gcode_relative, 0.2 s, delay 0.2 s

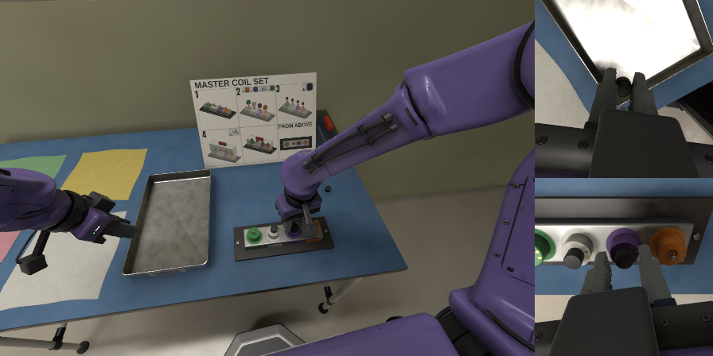R 383 -144 81, 0 0 -100, 11 -99 0, 32. L 415 246 154, 22 -22 -95, -71 -71 0, 18. Base. Head -12 50. Camera 126 -16 603, 63 -13 -77, -21 -98 0

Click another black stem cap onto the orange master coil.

T1 G91 G1 X18.5 Y-23.2 Z6.8 A0.0 B0.0 C0.0 S35.3
T2 G91 G1 X0.0 Y0.0 Z0.0 A0.0 B0.0 C0.0 S0.0
